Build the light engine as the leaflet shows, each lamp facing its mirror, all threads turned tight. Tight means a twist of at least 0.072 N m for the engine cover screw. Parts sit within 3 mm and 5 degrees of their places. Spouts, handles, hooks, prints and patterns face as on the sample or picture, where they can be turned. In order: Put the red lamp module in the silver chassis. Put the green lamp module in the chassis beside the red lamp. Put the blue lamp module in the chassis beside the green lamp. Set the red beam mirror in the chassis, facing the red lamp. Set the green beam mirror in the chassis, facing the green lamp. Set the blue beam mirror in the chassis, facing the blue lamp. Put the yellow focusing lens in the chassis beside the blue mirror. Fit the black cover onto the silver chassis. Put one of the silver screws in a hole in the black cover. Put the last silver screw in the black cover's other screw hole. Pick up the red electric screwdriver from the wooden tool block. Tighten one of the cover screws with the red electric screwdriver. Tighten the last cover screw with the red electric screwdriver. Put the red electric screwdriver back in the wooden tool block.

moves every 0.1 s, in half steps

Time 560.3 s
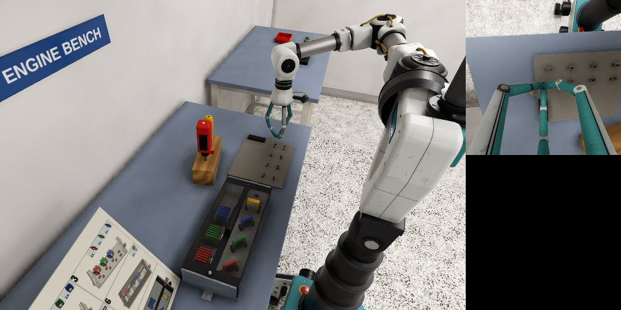C541 R549673477503600493421498439002t500493699i506503699m493504699e630580501

R468482429481422503500e442492509
R466482426480420505500e442494507
R466482426479420507500
R469484425478420506500
R468484427477422508500i491498497m510494496
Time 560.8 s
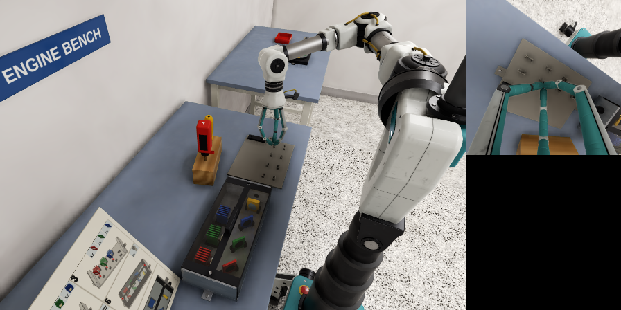C541 R541669460509598481473484405002t500493699i506503699m493504699e616579503

R466484426476422512500
R466484426475424514500
R467484425473424515500
R467486425473424515500e441506496
R467486425472424517500
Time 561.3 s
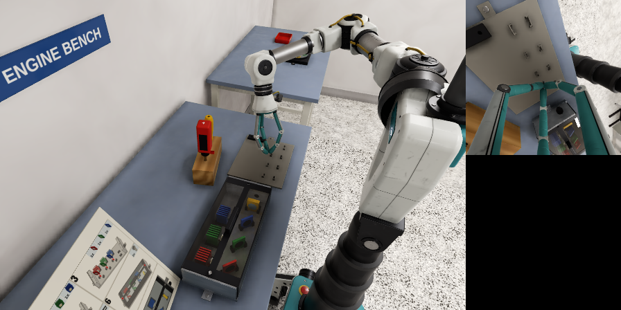C541 R534666444515594470530467410002t500494699i505504699m492504699e602581503

R466486426472424519500
R467484425471426523500
R466486426470428525500
R469486425470428525500
R467488425470428527500
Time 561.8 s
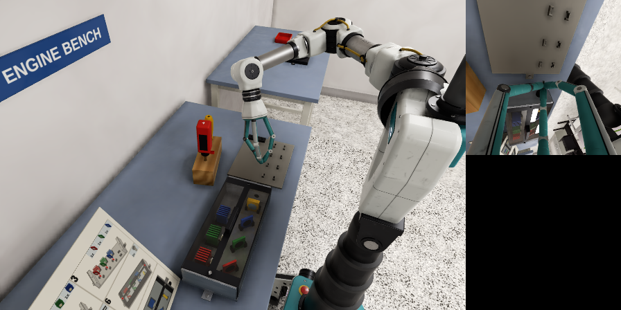C541 R527663428519589460576460448002t500494699i505504699m492504699e589584500

R467488425468430526500
R466488420467434528500e443522480
R464490420473446524500e440520477
R464494418480460519500
R471504432489476511500
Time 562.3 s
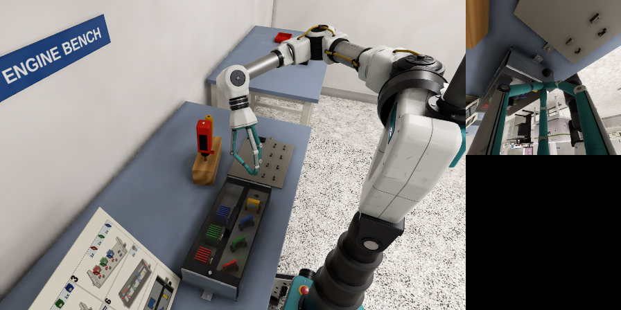C541 R519661412524584452595470495002t500494699i505504699m492504699e575589496

R480510451494490507500
R491510473t499504499i492497497m511495495
hold
hold
hold
